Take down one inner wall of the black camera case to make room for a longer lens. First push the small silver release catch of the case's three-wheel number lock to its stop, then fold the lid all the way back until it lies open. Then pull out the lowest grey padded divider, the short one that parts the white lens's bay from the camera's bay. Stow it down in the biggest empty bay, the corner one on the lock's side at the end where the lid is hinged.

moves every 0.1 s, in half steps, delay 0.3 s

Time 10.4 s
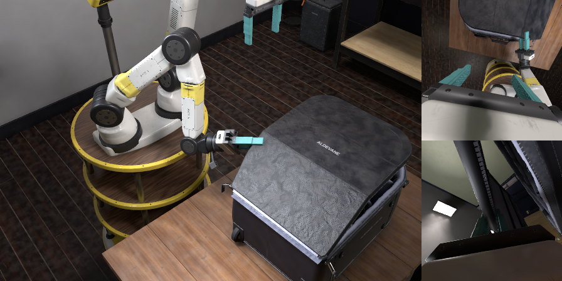C542 R533746521589472465541583538022e466680567 L534681578500600500423500437110e473650630

R489488487506502492500
hold
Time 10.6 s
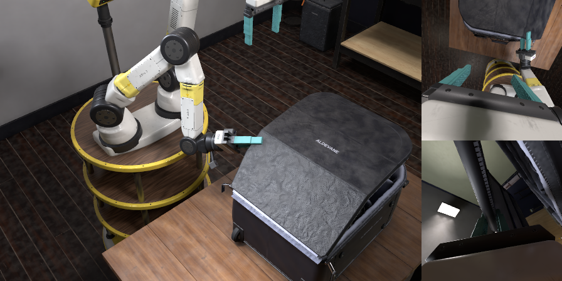C542 R532745520588470464543581540022e466680567 L534681577500600500423500437110e473650630

hold
hold
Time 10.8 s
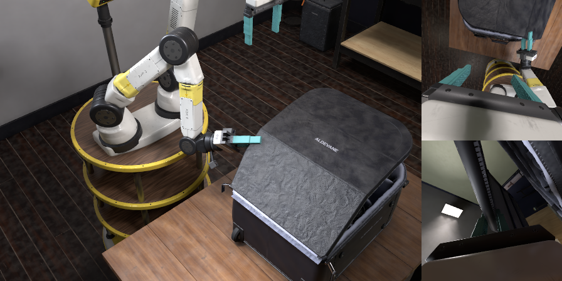C542 R531743519588469463546578542022e465679566 L534681577500600500423500437110e473650630

R488490489506502494500
R483484483511502488500
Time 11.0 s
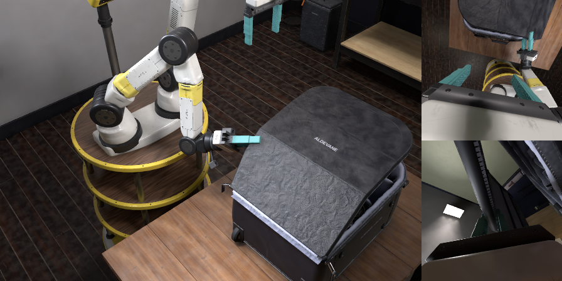C542 R531743519587468463547577543022e465679565 L534681577500600500423500437110e473650630

R475474475517502483500
R467468468521502477500
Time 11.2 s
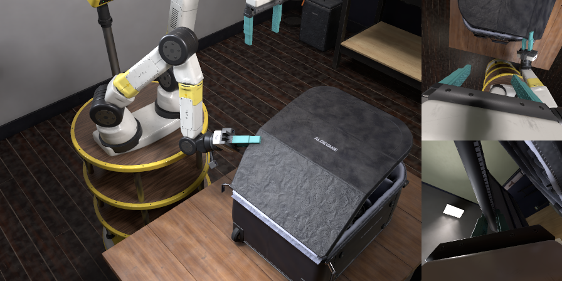C542 R531742518587468462548576544022e465679565 L534681577500600500423500437110e473650630

R460466462525502473500
R458468460525502471500
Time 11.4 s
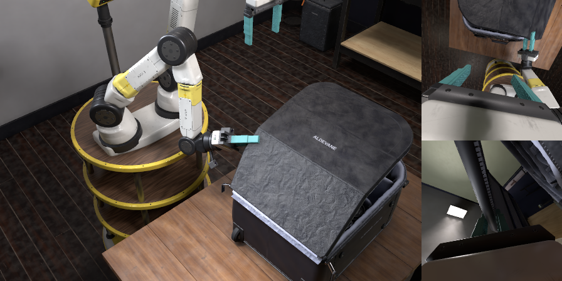C542 R529740517586466461550573546022e464679564 L534681577500600500423500437110e473650630

R456472458527502471500
R454476456527500471500
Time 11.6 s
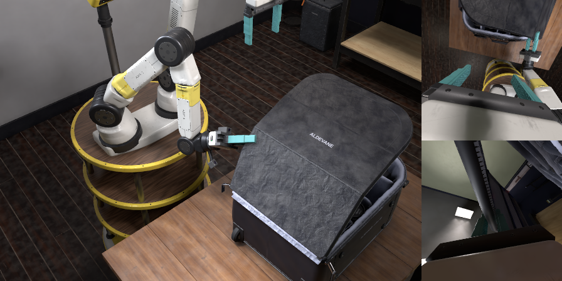C542 R526736514582461458557564552022e462678561 L534681577500600500423500437110e473650630

R454482456527500471500e487500469
R454486456527500473500e504504498
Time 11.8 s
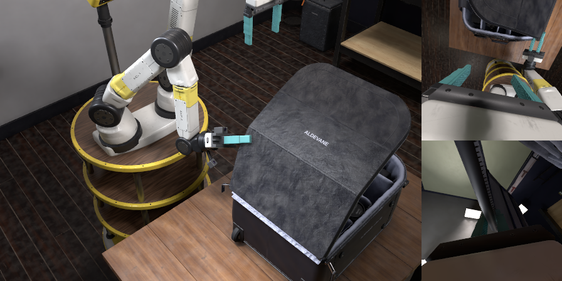C542 R522733511578457454563553557022e460676558 L534681577500600500423500437110e473650630

R454492456527500473500e517508521
R454496456525500473500e517510519
